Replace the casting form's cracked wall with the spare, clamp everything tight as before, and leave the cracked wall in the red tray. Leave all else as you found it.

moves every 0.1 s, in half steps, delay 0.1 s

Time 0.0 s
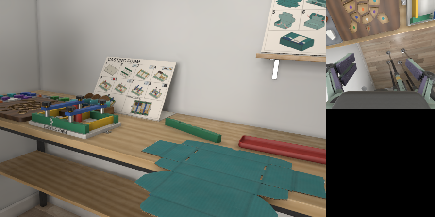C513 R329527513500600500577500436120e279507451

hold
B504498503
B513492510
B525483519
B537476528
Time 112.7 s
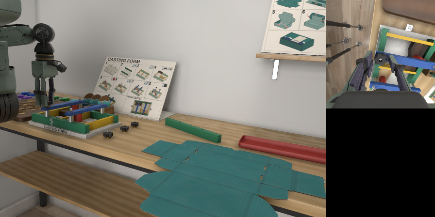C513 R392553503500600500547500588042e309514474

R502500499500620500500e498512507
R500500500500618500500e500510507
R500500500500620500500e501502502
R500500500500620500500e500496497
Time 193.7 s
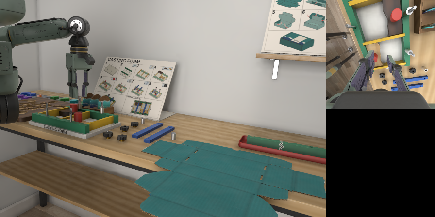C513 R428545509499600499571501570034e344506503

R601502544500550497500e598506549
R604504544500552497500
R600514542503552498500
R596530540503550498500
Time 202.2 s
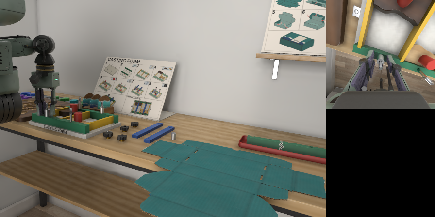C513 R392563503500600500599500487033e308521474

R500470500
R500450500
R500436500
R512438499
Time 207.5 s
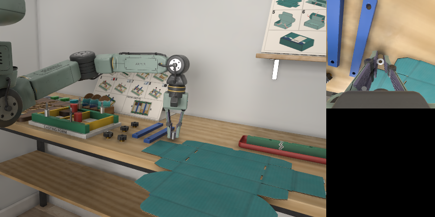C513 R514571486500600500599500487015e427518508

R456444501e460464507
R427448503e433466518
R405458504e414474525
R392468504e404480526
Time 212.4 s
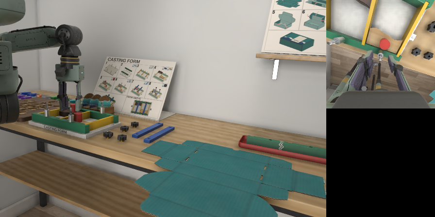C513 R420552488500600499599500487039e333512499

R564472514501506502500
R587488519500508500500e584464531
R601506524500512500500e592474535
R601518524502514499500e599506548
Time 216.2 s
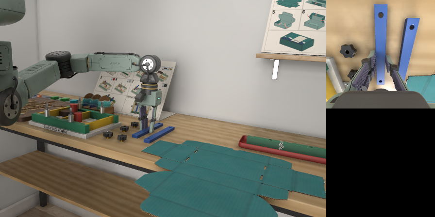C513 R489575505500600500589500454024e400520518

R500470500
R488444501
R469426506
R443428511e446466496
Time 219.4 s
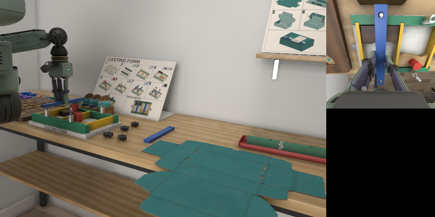C513 R401556520504600498588495454023e318519487

R502508499
R500502500501500502500
R500502500
hold
R500502500500500500516
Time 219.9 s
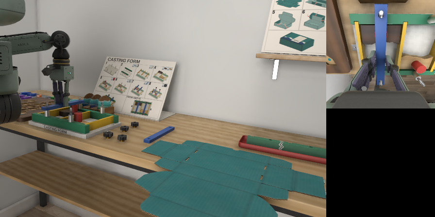C513 R401558520500600500589500453023e319517488

hold
hold
hold
hold
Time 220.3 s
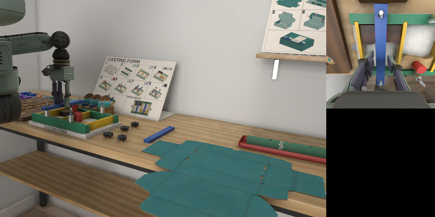C513 R401558520500600500588500453040e319518488

hold
R500498500
R500480500
R503460500e508474497
R509448498e514466499
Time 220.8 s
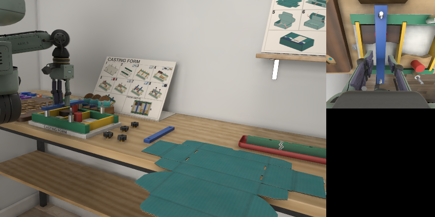C513 R401554520500600500589500454040e320515488

R520448493e521464504
R548460486
R577478479
R596492474
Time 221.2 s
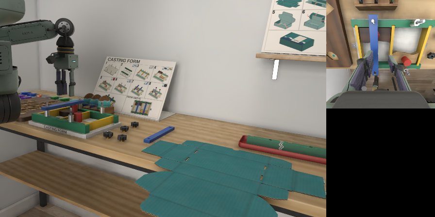C513 R408546518500600500589500453040e324510489

R602498472e579460541
R602500472e582480548
R604500471e591498557
R602502472e592502551
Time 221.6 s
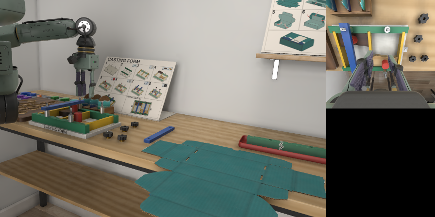C513 R430545512500600500588500453040e340503499

R602506472e599512550
R601514471e600512545
R598526473
R596534474e595516529
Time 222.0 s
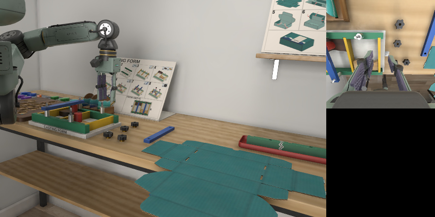C513 R454548506500600499589500454040e366504512

R596538474e600534529
R596540474
R592540475
R593540474
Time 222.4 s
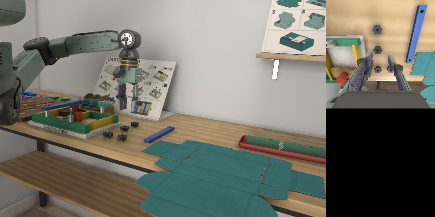C513 R472555501499600499588500453040e382509516

R595540476e592510495
R593538477
R590536477502498499500
R571530481
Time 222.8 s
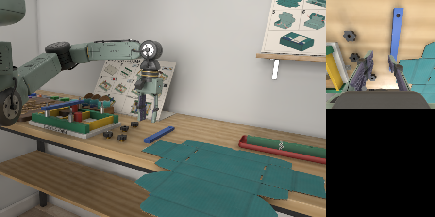C513 R492563495499600499589500454040e402512515

R549522488
R525510496
hold
hold
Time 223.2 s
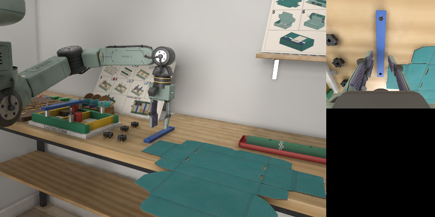C513 R501567493499600500589501454040e414515513

hold
R498516501e497502502
R500532500e498508504
R499540498e499514506
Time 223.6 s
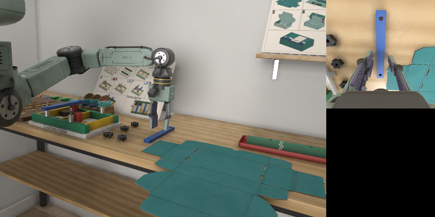C513 R501570493500600500589500454040e413515514

R499534498e499516506
R498522501e498510504
hold
R500500500
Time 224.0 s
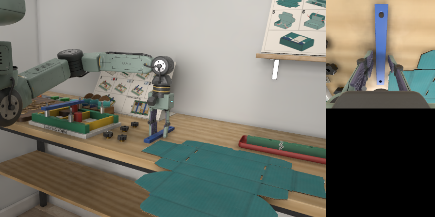C513 R501575493500600500589500454040e413518514

hold
hold
hold
R500500500500502500461
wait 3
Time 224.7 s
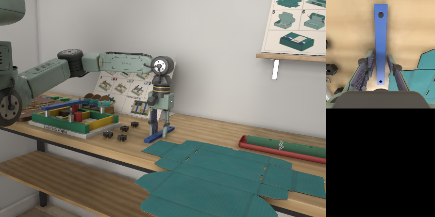C513 R501575493500600500588500453028e413518514

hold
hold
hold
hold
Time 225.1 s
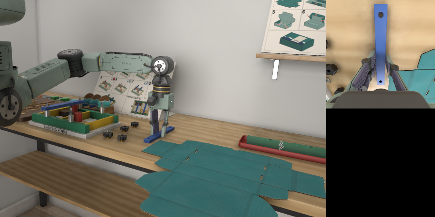C513 R501575493500600500588500453024e413518514

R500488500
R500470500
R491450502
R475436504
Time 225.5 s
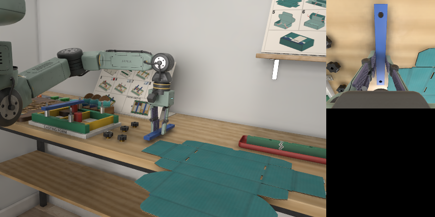C513 R501571493500600500588500453024e413517514

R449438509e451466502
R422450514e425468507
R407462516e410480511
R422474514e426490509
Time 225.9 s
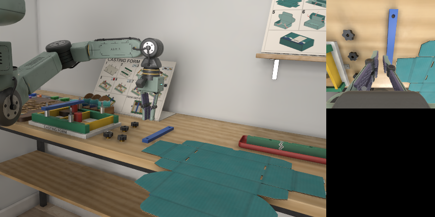C513 R489559495501600501589500454007e403510515

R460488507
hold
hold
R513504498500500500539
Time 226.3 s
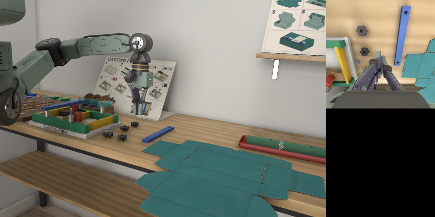C513 R481557496500600500589500453000e393509516

R531508494
R553516490
R567522489
R569528488500502500500e567510489
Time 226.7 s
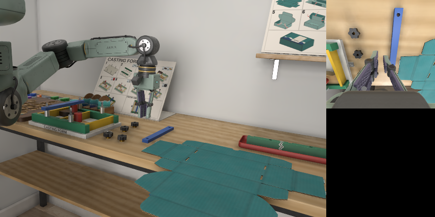C513 R491560495500600500589500453022e403511515

R562534488e559512488
R540534493
R518530497
R506516498
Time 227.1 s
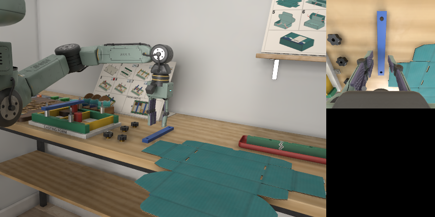C513 R500567493500600500588500453039e412514513

R502506499
hold
hold
R500516500
R500532500
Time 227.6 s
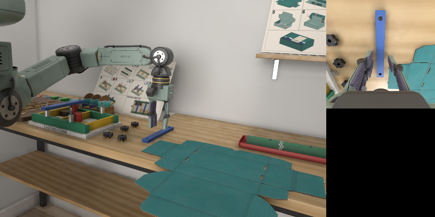C513 R500568493500600500588500453039e412515514

R498538501
R498534501
R500522500
hold
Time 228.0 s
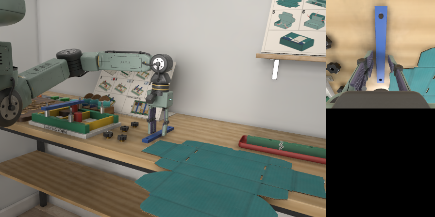C513 R500575493500600500588500453039e412518515

hold
hold
R500500500500500500461
hold
hold
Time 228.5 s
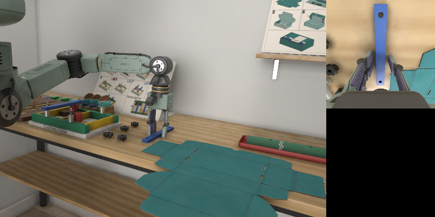C513 R500575493500600500588500453036e412518515

hold
hold
hold
hold
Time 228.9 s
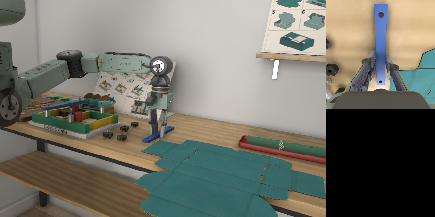C513 R500575493500600500588500453024e412518515

hold
hold
hold
R500490500e500488497
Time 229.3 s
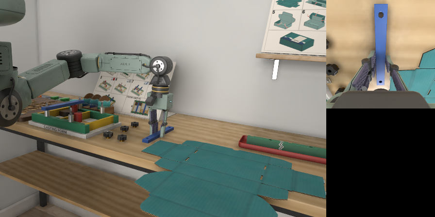C513 R500575493500600500588500453023e412518515

R500470500e501480494
R491450502e492474493
R475436504e476468495
R450436508
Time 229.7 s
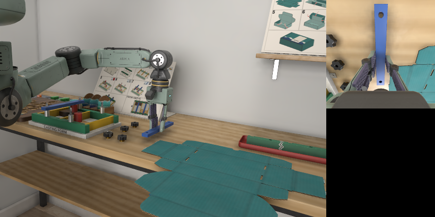C513 R498566493500600500588500453023e410513514

R424448513
R409460516
R403464518e408484507
R402466517e406484501
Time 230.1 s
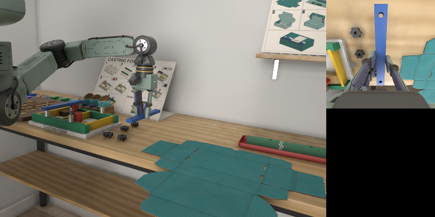C513 R480557496501600500588499453023e392509516

R402466517e405490497
R402468520498498501500e407496493
R402466520e406498489
R401468518
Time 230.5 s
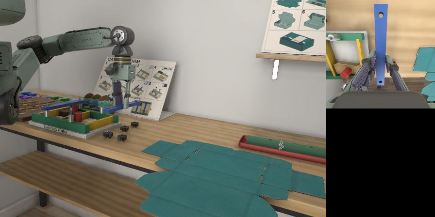C513 R459550500501600500589499453023e371508514

R402472517
R401482518
R401496518e409522476
R415510514500498503500
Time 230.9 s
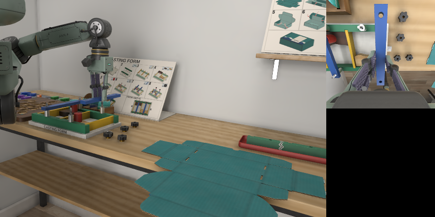C513 R438546503501600500589499453023e352512510

R436516511e439514476
R463514508e461500479
Re480496487
hold
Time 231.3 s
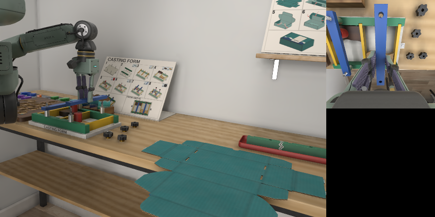C513 R429549505500600500589500454023e342513506

hold
hold
R498508501498500497500
R497516502497500492500
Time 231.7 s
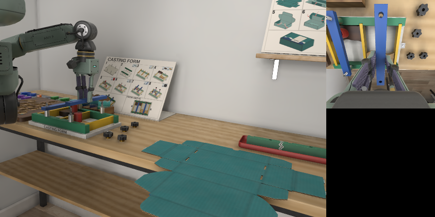C513 R429549505500600500589500454023e343513506

R497522502497500492500
R498524501498502494500
R498526501
R498528501498500501500
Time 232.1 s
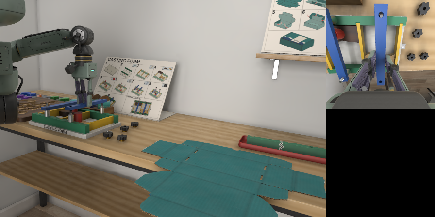C513 R429554505505600497588494454023e339519506

R500522500502500506500
R502516499504500509500
R503508500505500506500
hold
